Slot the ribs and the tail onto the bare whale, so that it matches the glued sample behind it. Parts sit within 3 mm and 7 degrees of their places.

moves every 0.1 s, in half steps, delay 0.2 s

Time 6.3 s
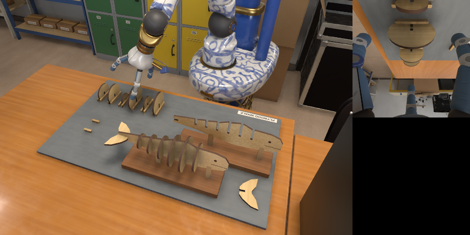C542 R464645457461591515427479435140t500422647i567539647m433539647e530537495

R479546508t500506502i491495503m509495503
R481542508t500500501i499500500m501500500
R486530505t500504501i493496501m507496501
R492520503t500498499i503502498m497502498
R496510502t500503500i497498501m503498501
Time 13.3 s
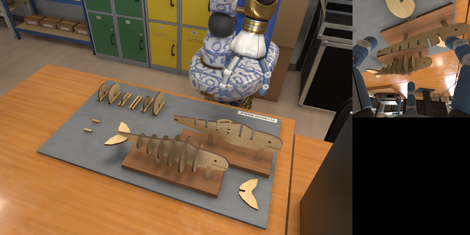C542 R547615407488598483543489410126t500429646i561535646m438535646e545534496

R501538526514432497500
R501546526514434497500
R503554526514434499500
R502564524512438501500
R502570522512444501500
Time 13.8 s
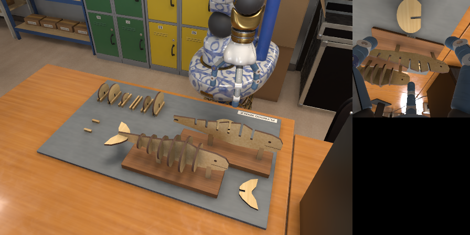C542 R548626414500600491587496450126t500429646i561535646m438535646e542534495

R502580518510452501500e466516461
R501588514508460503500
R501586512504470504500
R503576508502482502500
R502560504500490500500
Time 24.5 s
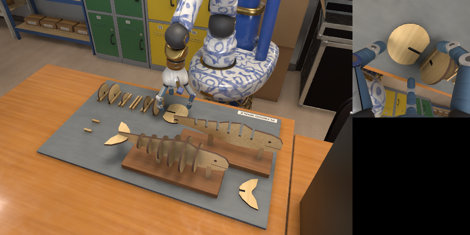C542 R503657442492600502406492534090t500447647i546526647m454526647e540537488

R529496489513502531500t500505500i490494500m510494500
R531500489513500533500t500507500i490494500m511494500
R529502489511500531500t500511500i489494500m511494500
R525504489509500527500t500512500i489494500m511494500
R519508492506500523500t500512500i489494500m511494500
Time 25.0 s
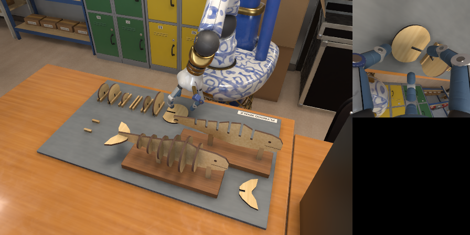C542 R510656440466593513412464531061t500457647i531518647m469518647e550538483

R516510494506500517500t500512500i495497500m505497500
R510510497505500512500t500512500i495497500m505497500
R506508497503500506500t500507498i490494496m511494496
R502506500t500502500i498499500m502499500
Rt500503499i497498499m504498499
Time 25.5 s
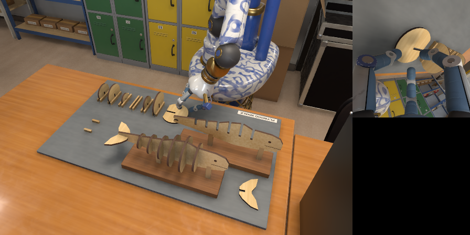C542 R513658438453586517419450529031t500475646i519511646m481511646e557541477

Rt500513495i487493493m513493493
Rt500501501i502501501m497502501
Rt500498502m494503502
Ri509505504
hold
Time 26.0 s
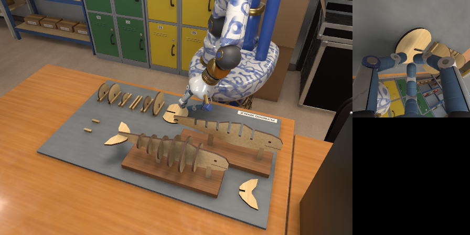C542 R513658439453587517419450529022t500479646i516509645m484509645e557541477

hold
hold
R502512498
R504524498e498510480
R504530498
R500530500
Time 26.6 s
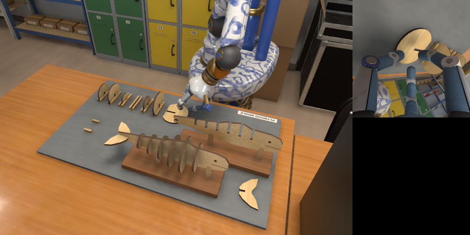C542 R513660438453587517419450529029t500477647i520511646m481511646e557542475

R500526500
R500518502
R496508502
R490502503
R488500505
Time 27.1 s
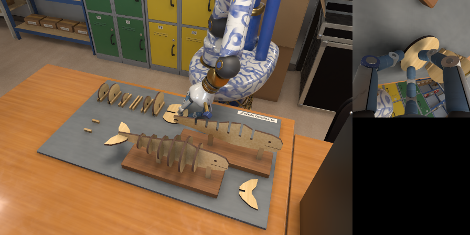C542 R513666438453586517419450529029t500477647i520511646m481511646e557545470

R488500505t500499500
R486500505
R486500505
R486500505
R486500505
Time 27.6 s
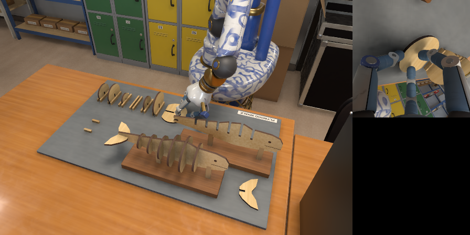C542 R510666439453587517419450529030t500477646i520511646m481511646e556545471

R488500503
R488500503
R488502505
R488504505
R492502503
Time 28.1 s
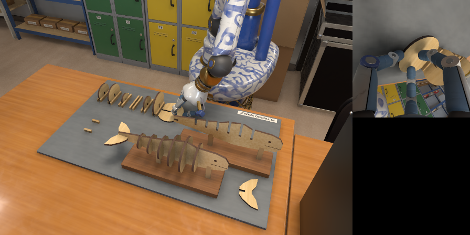C542 R507666440453587517419450529030t500477646i520511646m481511646e555545471

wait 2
Rt500500501
hold
R496500502
R494498503
R494498503
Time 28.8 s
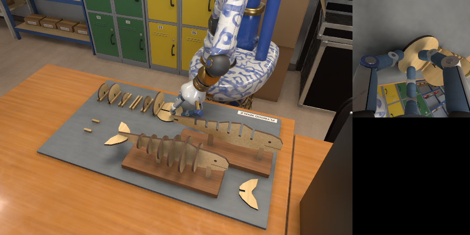C542 R507666441453587517418450529030t500477647i520511646m481511646e555544471

R494496503
R496496502t500503499
R496494502
R496494500t500503499
R496494500t500503499
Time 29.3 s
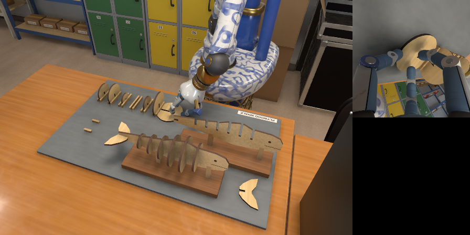C542 R506665441453587517418450530031t500476647i520511646m481511646e554544472

R496492500
R496490502t500505498
R496486502
R496486502t500506498
R494484503t500506498
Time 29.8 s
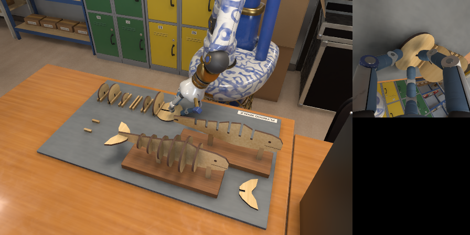C542 R506663441453587517418450529031t500474647i520511646m481511646e554543474

R492482503t500506498
R492482503t500507498
R492484503
R490484503500502502500t500507498
R488482505
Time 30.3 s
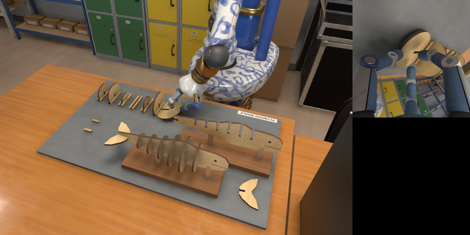C542 R505659441454587517418451529030t500476647i520511646m481511646e553540478

R486482505
R484482506
R483484506
R481484508
R479484508t500502500
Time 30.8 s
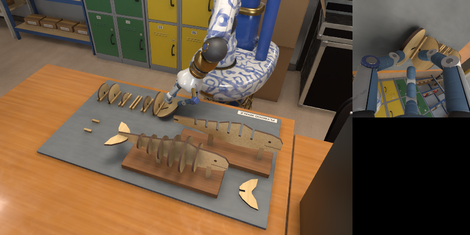C542 R503654442454587517419451530028t500479646i520511646m481511646e551539482

R479486508
R477486508t500498501
R477488508t500496501
R477488508t500495502
R477490508t500495502
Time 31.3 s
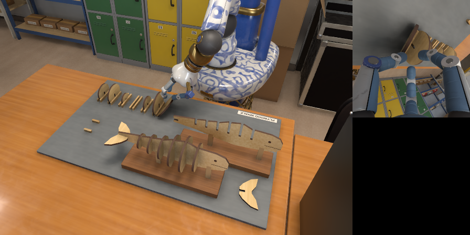C542 R498649444453587517419450530026t500482645i520511646m481511646e550537486

R477490508t500495502
R479492508t500495502
R479492508t500495502
R479494508t500495502
R481496508
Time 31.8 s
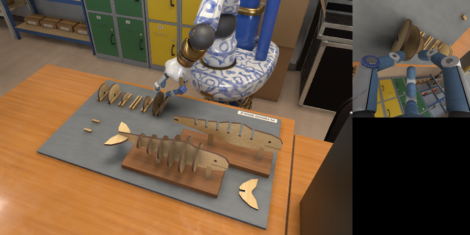C542 R493646446453587517419450530029t500478646i520511646m481511646e548536488

R483496506
R486496505
R488498505
R490498503
R492500503
